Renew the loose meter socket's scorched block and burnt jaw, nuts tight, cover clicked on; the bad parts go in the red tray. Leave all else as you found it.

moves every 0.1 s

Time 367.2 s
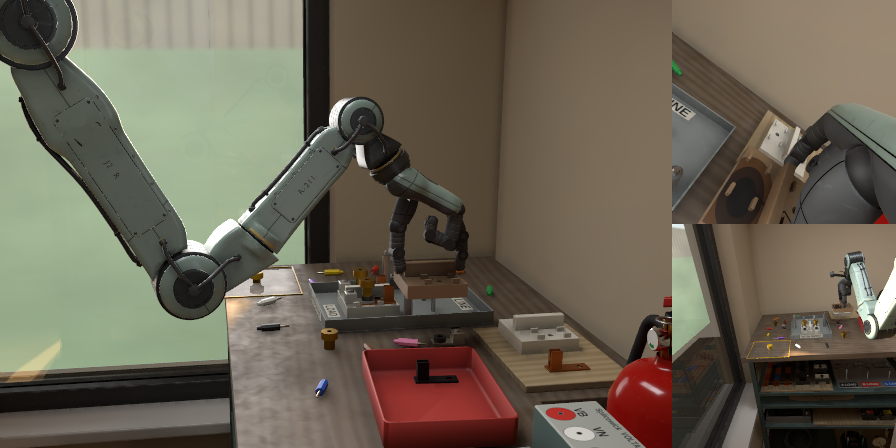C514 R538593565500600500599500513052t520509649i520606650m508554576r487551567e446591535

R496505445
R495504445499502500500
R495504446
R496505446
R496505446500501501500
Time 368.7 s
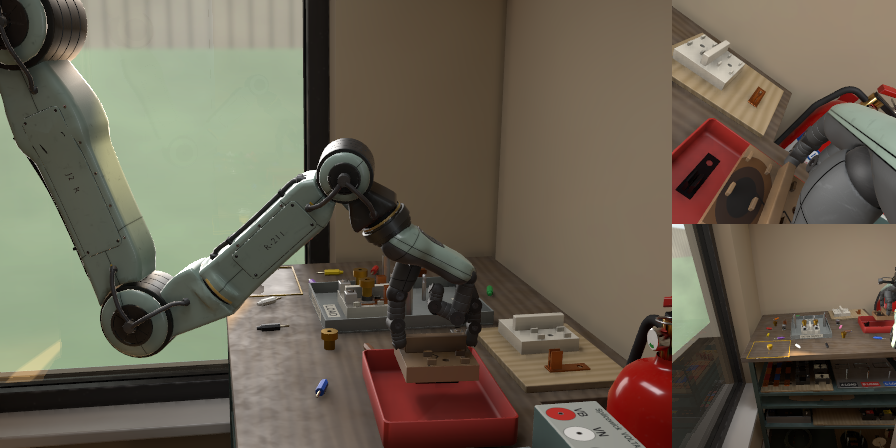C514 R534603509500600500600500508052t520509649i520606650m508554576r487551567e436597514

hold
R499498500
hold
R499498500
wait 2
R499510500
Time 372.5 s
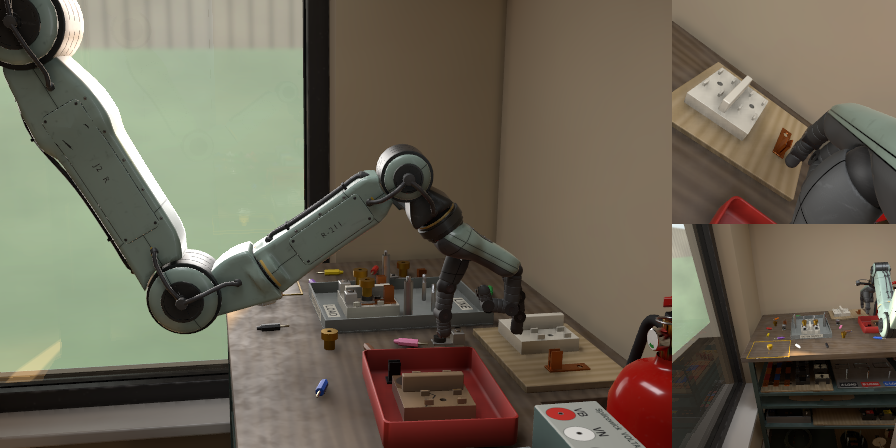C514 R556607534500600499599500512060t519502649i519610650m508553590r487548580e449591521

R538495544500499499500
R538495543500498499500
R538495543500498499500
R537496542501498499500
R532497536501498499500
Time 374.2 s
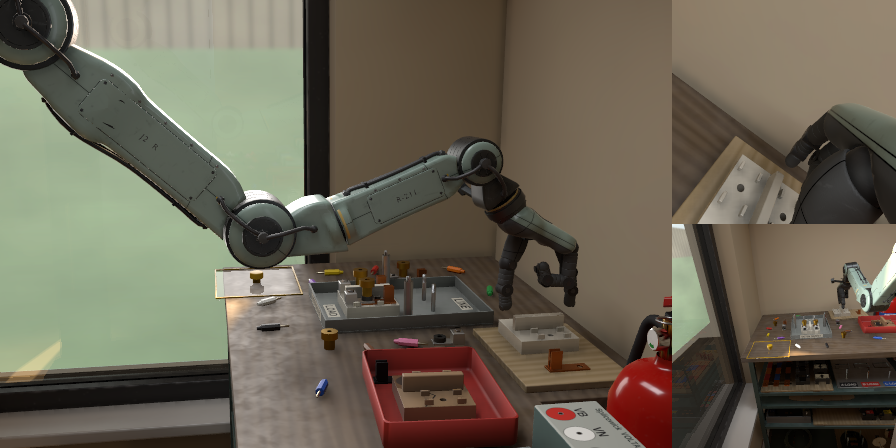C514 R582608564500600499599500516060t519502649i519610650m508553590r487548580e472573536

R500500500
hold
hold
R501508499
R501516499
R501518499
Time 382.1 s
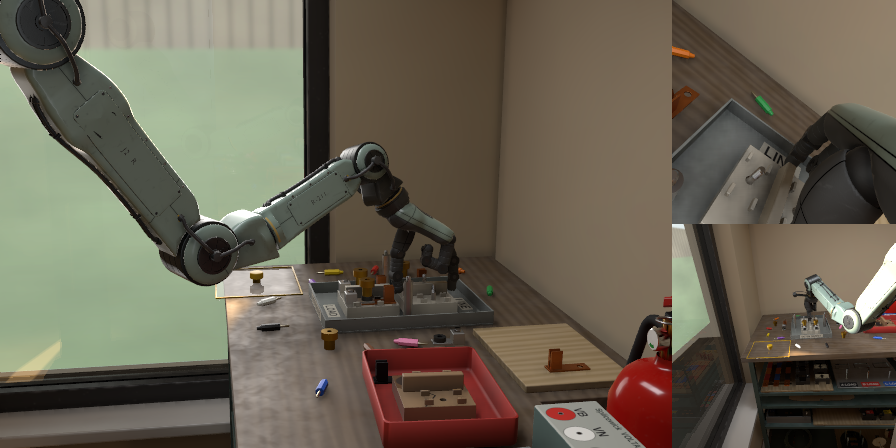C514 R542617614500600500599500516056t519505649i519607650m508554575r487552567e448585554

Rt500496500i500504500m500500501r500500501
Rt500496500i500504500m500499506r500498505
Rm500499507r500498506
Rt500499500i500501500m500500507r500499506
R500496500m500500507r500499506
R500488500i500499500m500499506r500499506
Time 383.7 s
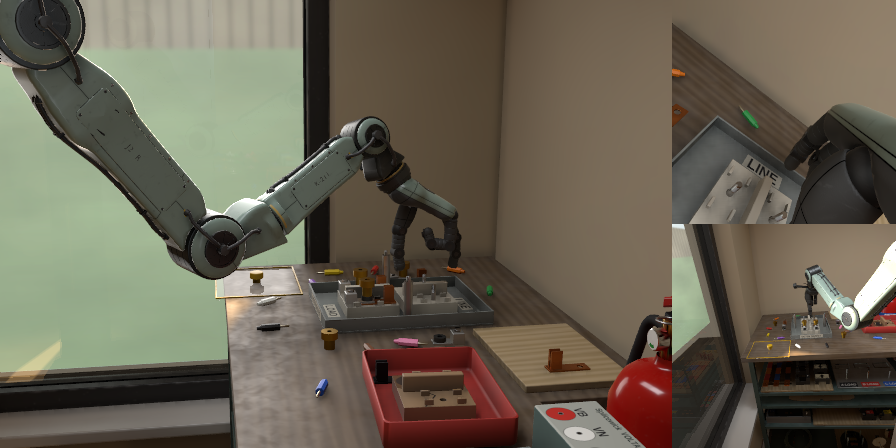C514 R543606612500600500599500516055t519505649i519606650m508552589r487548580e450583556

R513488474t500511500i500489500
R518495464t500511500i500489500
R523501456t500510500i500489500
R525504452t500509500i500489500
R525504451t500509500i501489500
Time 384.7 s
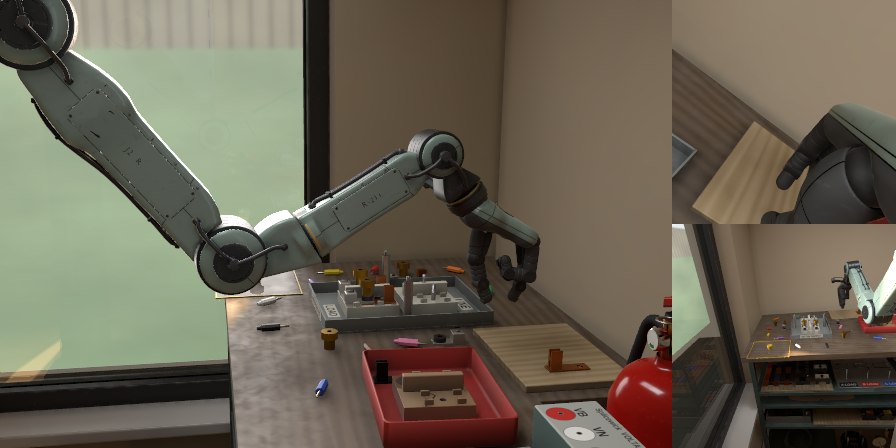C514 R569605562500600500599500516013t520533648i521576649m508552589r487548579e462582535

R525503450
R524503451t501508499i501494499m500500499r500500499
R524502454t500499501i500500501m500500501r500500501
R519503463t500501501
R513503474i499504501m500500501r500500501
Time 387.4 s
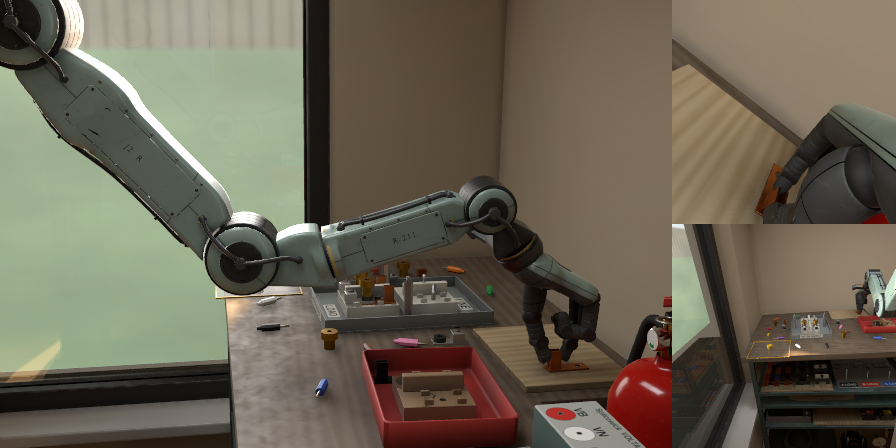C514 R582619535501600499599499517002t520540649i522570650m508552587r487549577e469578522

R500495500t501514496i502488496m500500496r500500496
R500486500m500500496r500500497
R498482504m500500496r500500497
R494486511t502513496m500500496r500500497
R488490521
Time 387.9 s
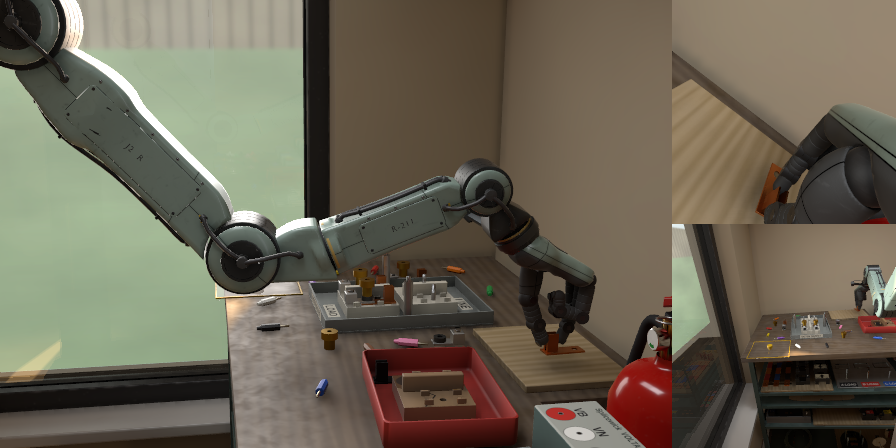C514 R581613537501600499599499517002t519540649i522571650m508552582r487549573e469578523

R481492532m500500496r500501497
R476493541
R473494546m500501497r500501497
R472493547
R471493548m500501498r500501498
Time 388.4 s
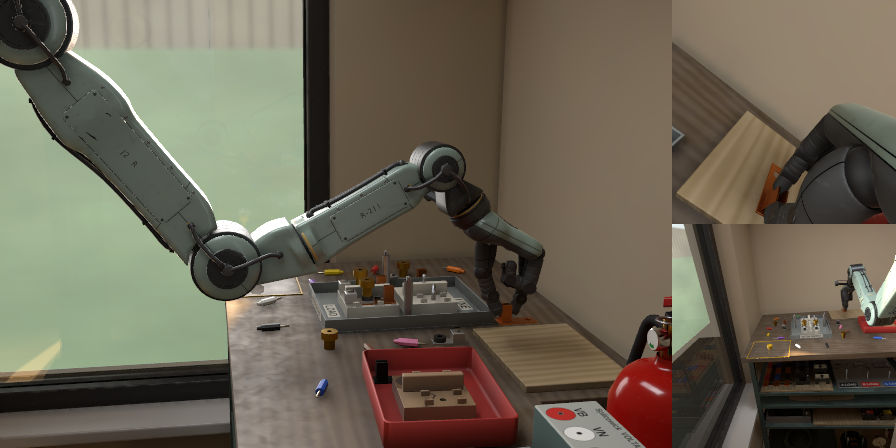C514 R568609559501600499599499516002t519540648i522571650m508553577r487550569e460583533

R472493548
R472493548
R472492548
R472493548
R472493548
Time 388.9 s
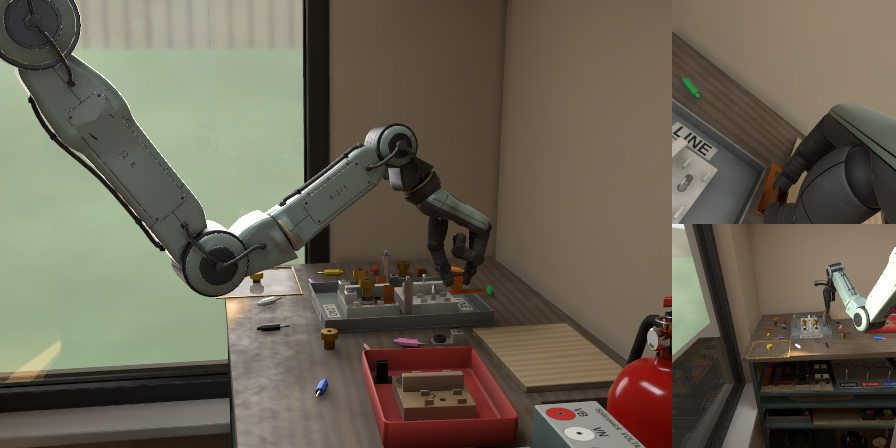C514 R551605588501600499599499516002t519540648i522571650m508553576r487551568e453586544

R472493547
R472493548
R472493548
R474493544t503513496m500501500r499501500
R478494538
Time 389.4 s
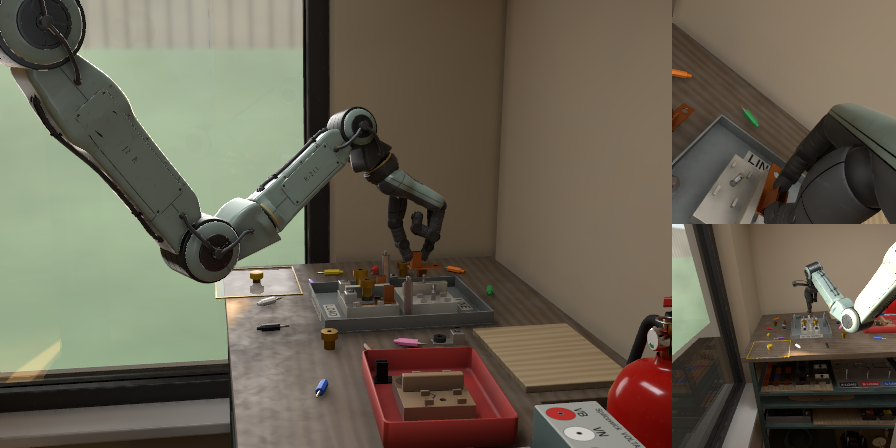C514 R536601614501600499599499516003t520541648i522571650m508554576r486551568e448584556

R484498528500500500500
R490505516
R495510507
R498514502
R500513500
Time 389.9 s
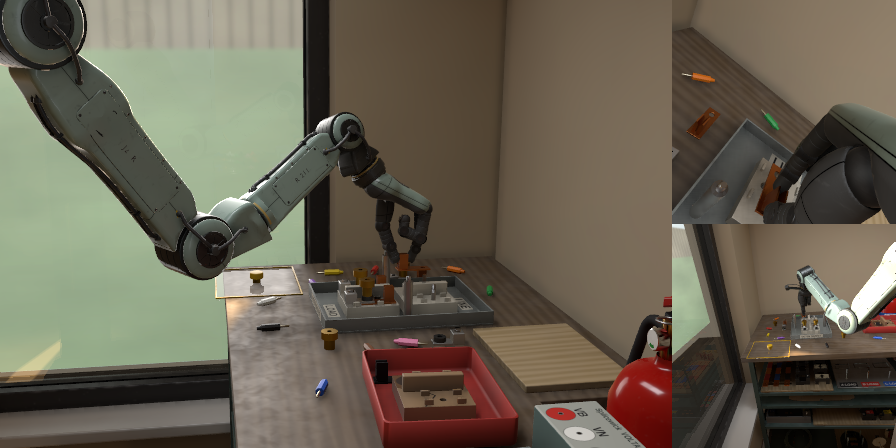C514 R532606620501600499599499516003t520541648i522571650m508554576r486552568e445584559

hold
hold
hold
hold
R500499500500503500500
R499499501500506500500
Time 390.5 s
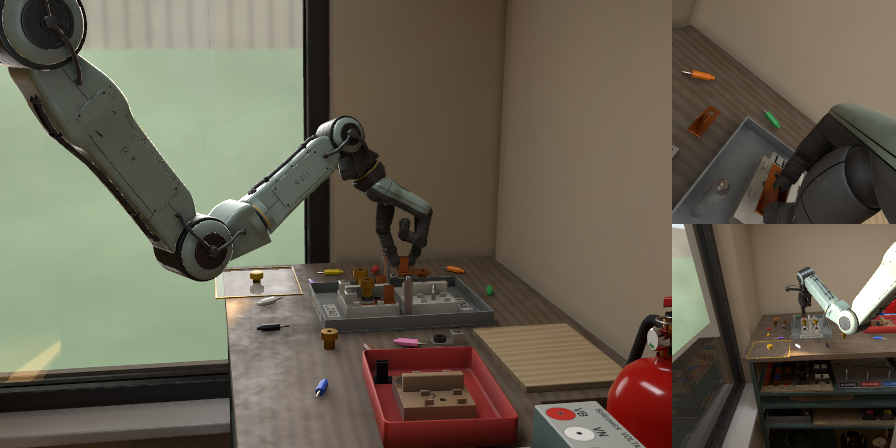C514 R532606620501600499599499515003t520541648i522571650m508554576r486552568e445585559

R500501501499505500500
R501502500
R502502499
R503502498
R502502499
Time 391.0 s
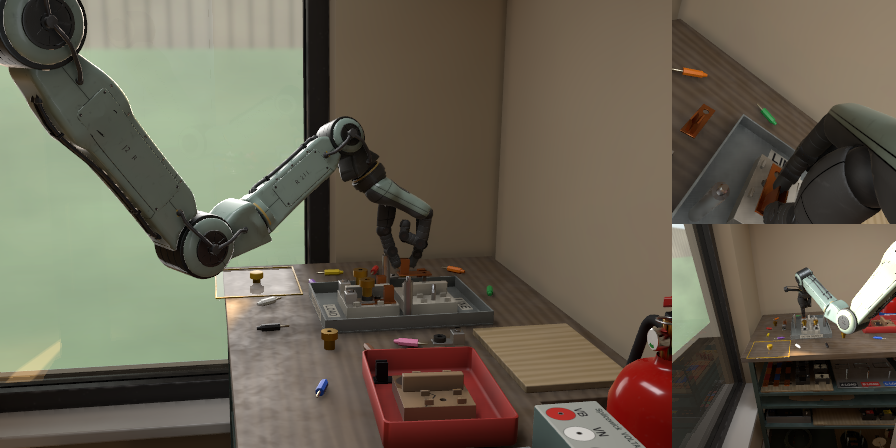C514 R533607620501600498599499510003t520541648i522571650m508554576r486552568e445584560

R502502500
R501503500
R500503500
R499503500
hold
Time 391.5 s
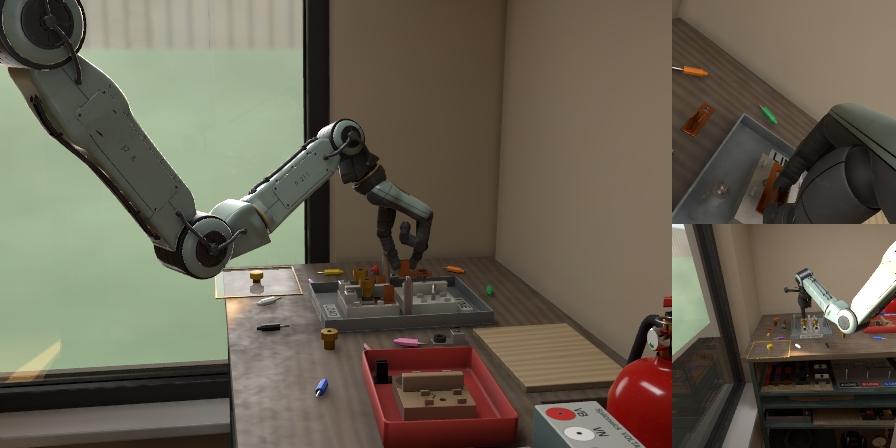C514 R533608620501600498599499510003t520540649i522570650m508554576r486552568e445584560

R500502500
hold
hold
hold
R499502502495499499500
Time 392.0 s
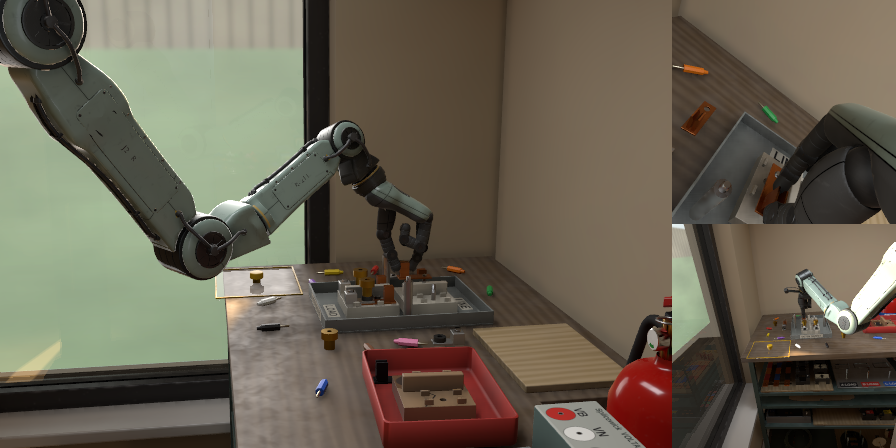C514 R533609620501600497599499511003t520540648i522571650m508554576r486552568e445584559

R499505504489498498500
R498506505487495498500
R498507504487494497500
R499507502492496498500
R500507501498501499500
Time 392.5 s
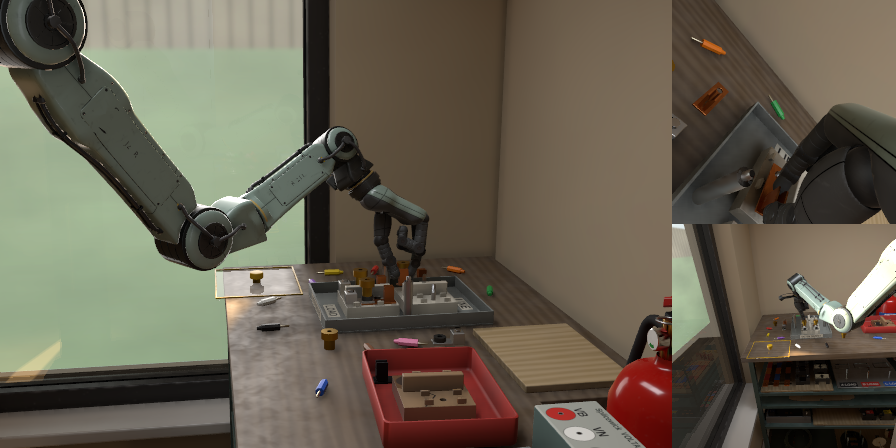C514 R533612621506597478598498518003t520540648i522571650m508554576r486552568e444582564

R501504504500513500500
R501502507501522500500
R501501504506515500500
R500502496511502501500t504513496i501488496
R501502490513490502500
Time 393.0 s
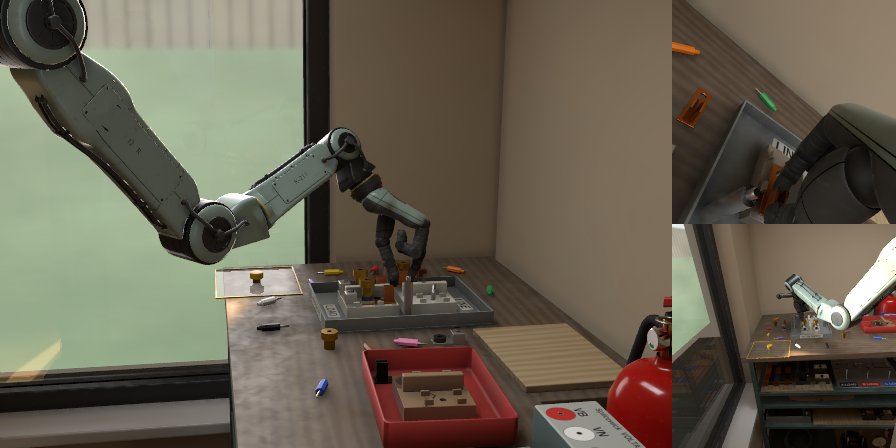C514 R533614622501599488600499500003t520540648i522571650m508554576r486552568e445580566

R501503488513484502500
R501502492509489501500
hold
hold
hold
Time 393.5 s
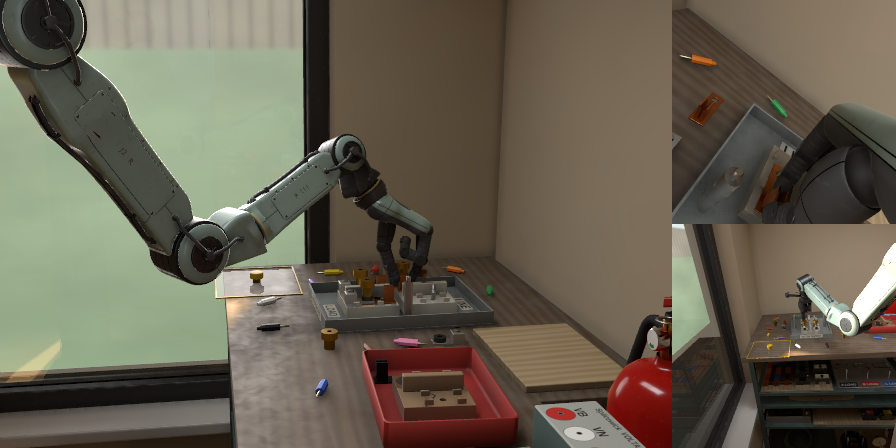C514 R533615620500600499599500513003t521540648i521571650m508554576r486552568e443586558

Rt501510497i501491497
Rt500503499i500497499
Rt500499500i500501500
hold
Rt500499500i500501500
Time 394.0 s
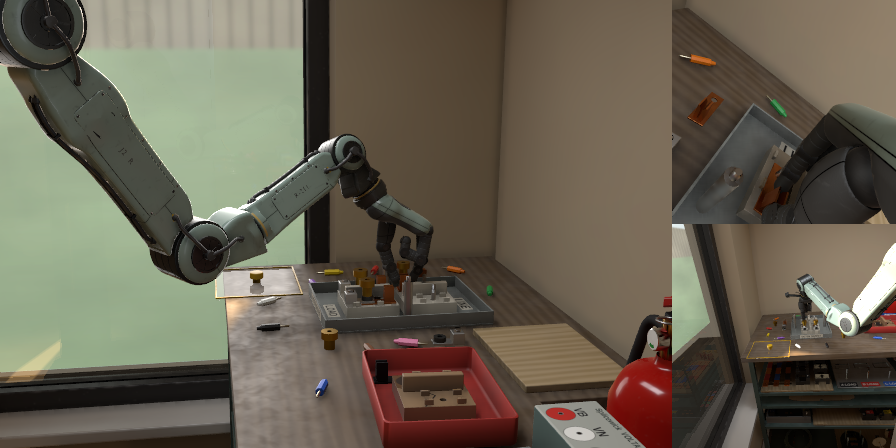C514 R533615620500600499599500512006t521538649i521572650m508554576r486552568e443586558

hold
Rt500497500i499503500
Rt500496500i499504500
Rt500497500m500500501r500499501
Rt500499500i500503500m500498505r500498506
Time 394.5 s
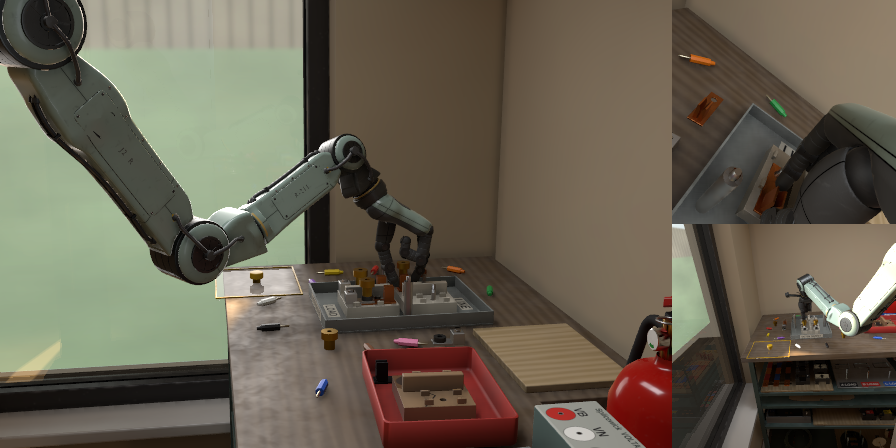C514 R533615620500600499599500512012t521534649i521576650m508554576r486551568e444586558

R500498500t499500500m500496507
R500490500i500501500m500500506r501499507
R500481500m500500504r501499506
R499477500m500500503r501499505
R500479500m500500503r500499503
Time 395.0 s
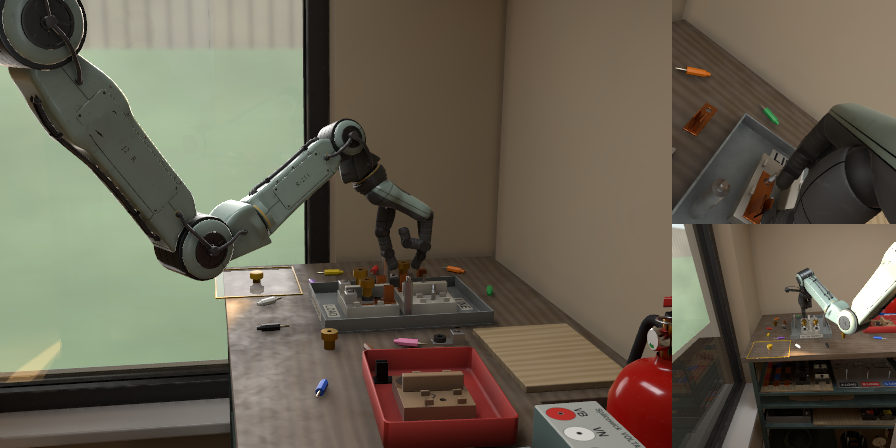C514 R533607620500600499599500512011t520534649i521578650m508551585r487549578e445584559

R501484501m500500503
R501490503m500500503r500500501
R504497511500499500500m500500503
R507502521500498500500
R511506535500496500500m500501502
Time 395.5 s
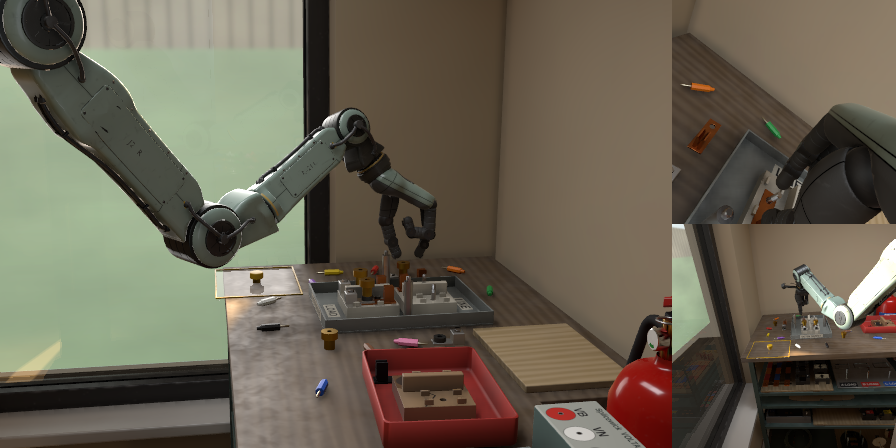C514 R535604625500600499599500514011t520534649i521578650m508552588r487548580e448581563

R514510544500496500500
R515511546501496500500
R515511543501496499500
R513509538501496499500
R510508531502497499500
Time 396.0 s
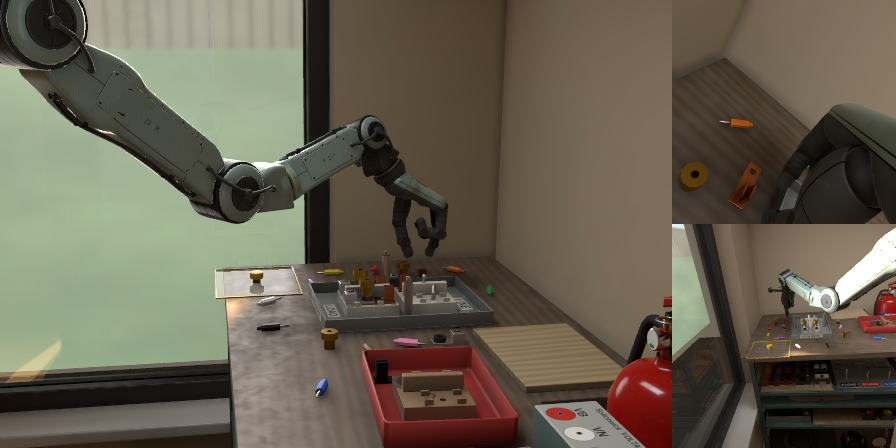C514 R543610650500600498598501522012t520534649i521578650m508552590r487548580e456566577

R507510520
R503513510501499500500
R501511504
R500505501501500499500
hold
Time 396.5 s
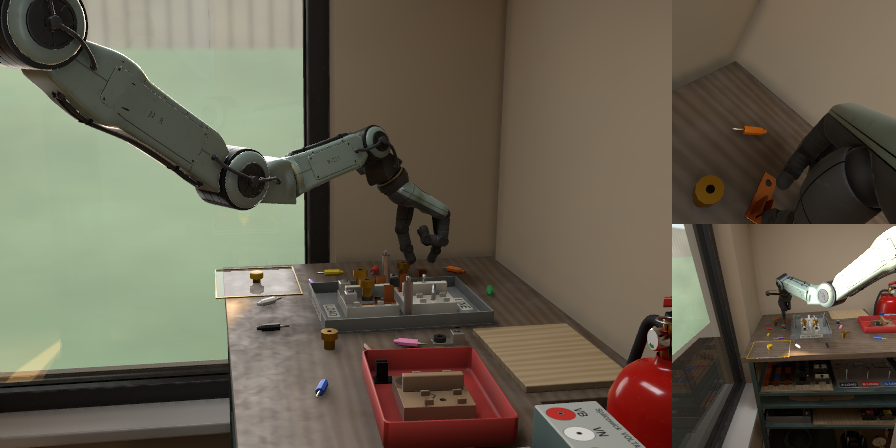C514 R544614654500600499597500523012t520534649i521578650m508552590r487548580e458561580

hold
R500501500
R501509499500499500500
R501516499
R501517499
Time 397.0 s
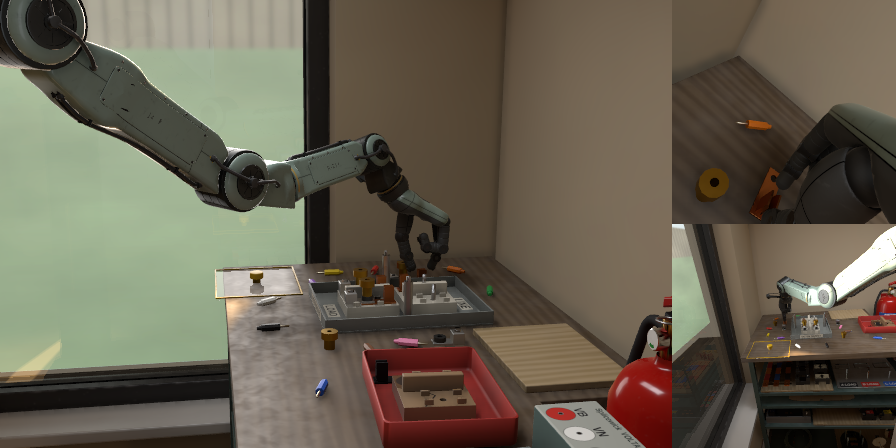C514 R545618654500600499597500524012t520534649i521578650m508552590r487548580e458562579

R500513500
R500508500
hold
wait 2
Rt500502500i500498500
Rt500505500i501495500
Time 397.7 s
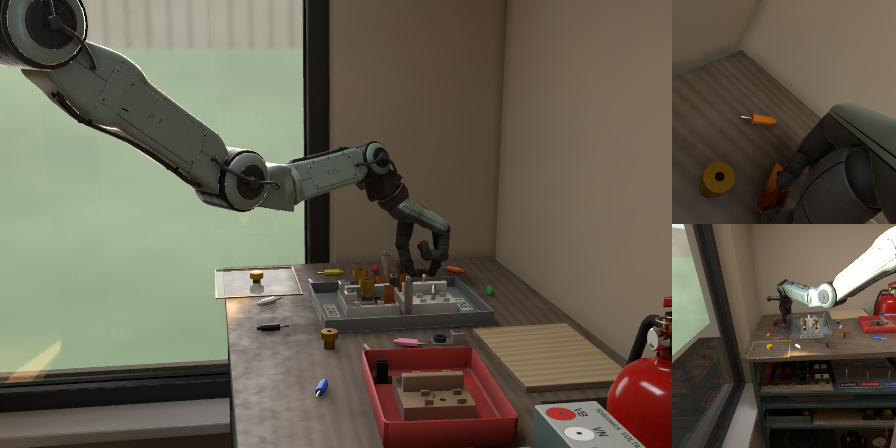C514 R545622654500600500597500524011t520535649i521578650m508552590r487548580e458562579

hold
Rt499504500i500495500
Rt500504500i500495500
Rt499500500i500499500
Rt501504498i501495498m500500499r500500499
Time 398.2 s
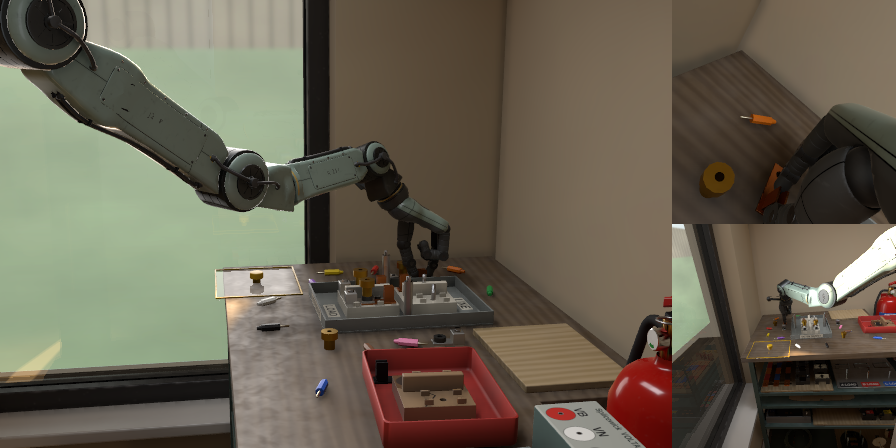C514 R545622654500600500597500524004t519539649i521572651m508552590r487548580e458562579

Rt501509497i501491497m500500496r500500497
R500498500t502513496i502488496r500500496
R500491500m500500496
R500484500m500500496r500500497
R500482500t501512497m500500496r500500497
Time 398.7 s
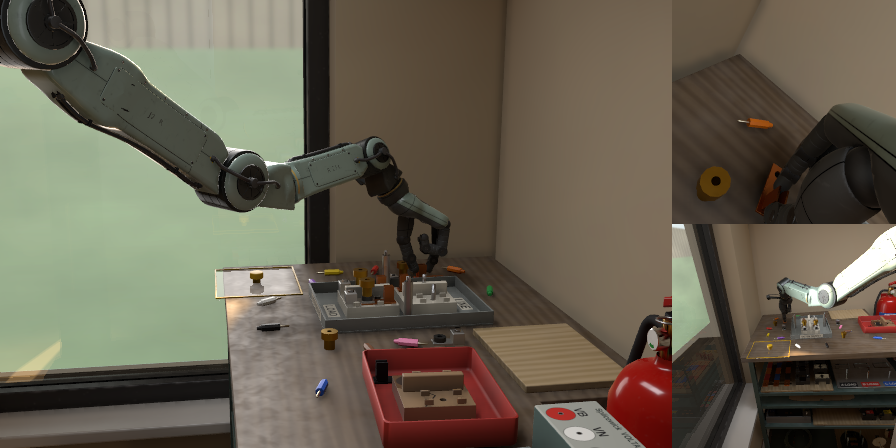C514 R545619654500600500597500524002t520540648i522571650m508553584r487548575e457562579

R500485499m500500496r500500497
R500489498m500500496r500500497
R499491494m500500496r500501497
R497491485
R495491474500501500500m500501497r500501497
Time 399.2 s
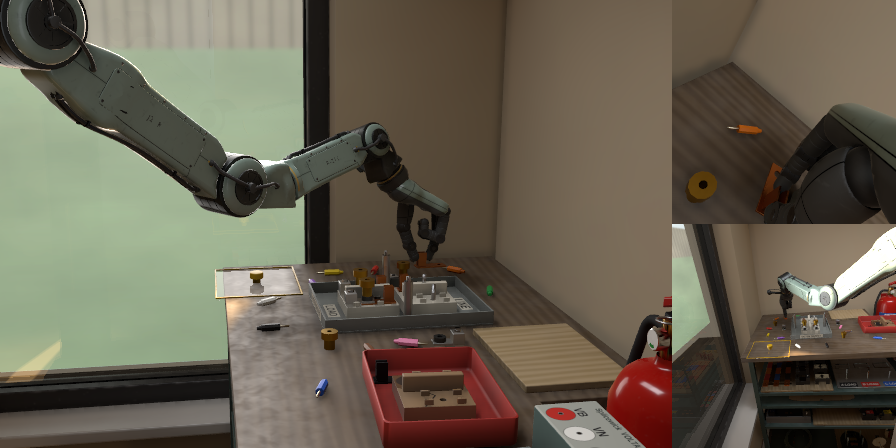C514 R544612651501600500597499524002t519541648i522571650m508553578r487549570e457565577

R493491464500502501500
R493489458500502501500
R492488454500502500500r499502499
R491487451499502500500
R490486450499502501500
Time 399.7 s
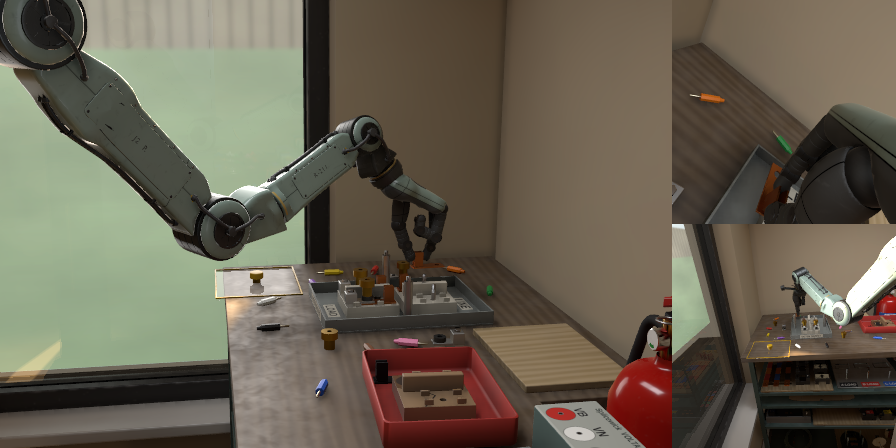C514 R540606628501600500598499520003t519541648i522571650m508554576r486551568e450579563

R491486449499503501500
R492488454
R494491464499502501500
R496497476
R498506486
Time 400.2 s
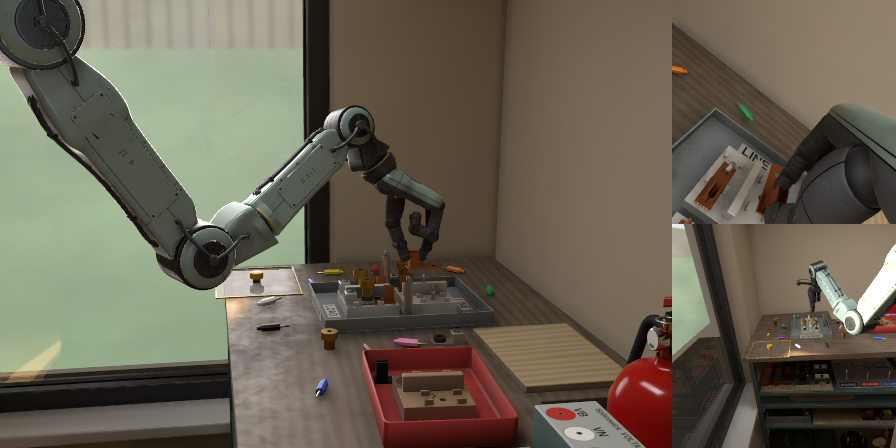C514 R536600607501600500599499517003t519541648i522571650m508554576r486552568e446587552

R499511494
R500514498
R500511499
hold
R500500500t503511496
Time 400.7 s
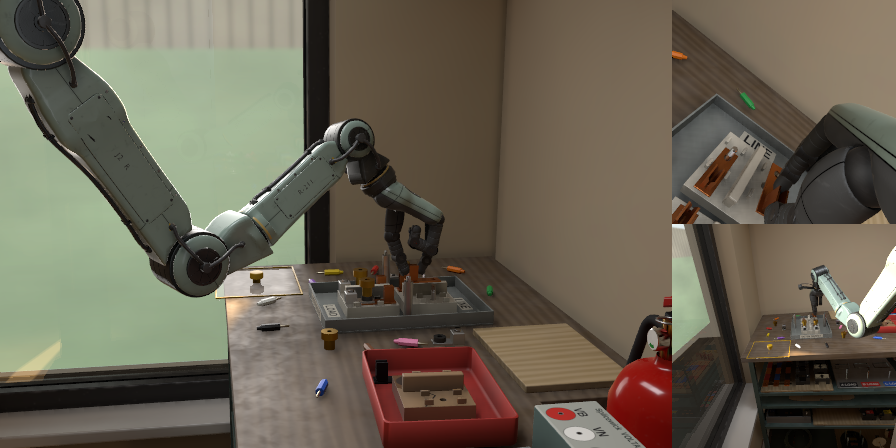C514 R535606604500600499599500517003t519541648i522571650m508554576r486552568e445588550

hold
hold
R499501501500503499500
R498502501501507498500
R498503501501507498500
